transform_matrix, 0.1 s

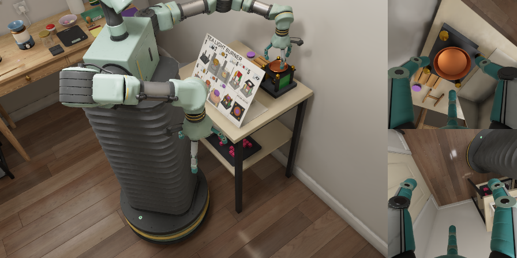R 390 -346 391, 0 0 -100, 0 100 0, 142, tips 0 -82 147, 71 41 147, -71 41 147. L 606 414 169, 0 0 -100, 31 -95 0, 98, tips 0 57 146, 49 -28 147, -49 -28 147. Base. Camera 599 -975 1235, -22 63 -75, 97 22 -10
right matrix: -1.000 0.000 -0.002 0.390 0.000 1.000 0.001 -0.346 0.002 0.001 -1.000 0.391; gripper: 0.142; thumb: 0.000 -0.082 0.147; index: 0.071 0.041 0.147; middle: -0.071 0.041 0.147
left matrix: 0.952 0.306 -0.004 0.606 0.306 -0.952 -0.004 0.414 -0.005 0.003 -1.000 0.169; gripper: 0.098; thumb: 0.000 0.057 0.146; index: 0.049 -0.028 0.147; middle: -0.049 -0.028 0.147
base: 0.000 0.000 0.000

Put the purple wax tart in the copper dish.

right matrix: -1.000 0.000 -0.001 0.390 0.000 1.000 0.000 -0.347 0.001 0.000 -1.000 0.391
left matrix: 0.889 0.459 -0.005 0.586 0.459 -0.889 -0.005 0.422 -0.006 0.002 -1.000 0.180; gripper: 0.076; thumb: 0.000 0.044 0.146; index: 0.039 -0.022 0.147; middle: -0.039 -0.022 0.147
